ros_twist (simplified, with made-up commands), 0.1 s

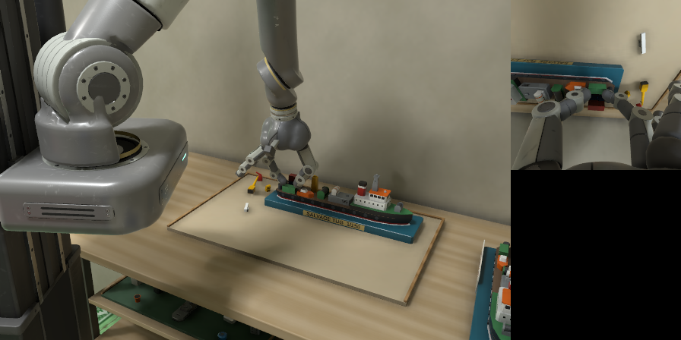R 347 448 82, 11 21 -97, -90 43 -1, 19, tips 0 -21 176, 30 122 159, 0 22 179, -30 119 162. Base. Camera 332 -660 567, -6 92 -39, 100 7 1

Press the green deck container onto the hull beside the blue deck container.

twist: {linear: {x: -0.020, y: 0.017, z: 0.070}, angular: {x: -0.12, y: 0.08, z: 0.04}}
gripper: {position: 0.018}
thumb: {thumb_x: 0.000, thumb_y: 0.010, thumb_z: -0.003}
index: {index_x: 0.000, index_y: 0.000, index_z: 0.000}
middle: {middle_x: 0.000, middle_y: 0.000, middle_z: 0.000}
ring: {ring_x: 0.000, ring_y: 0.000, ring_z: 0.000}
cmd_vel: {linear: {x: 0.000, y: 0.000}, angular: {z: 0.00}}
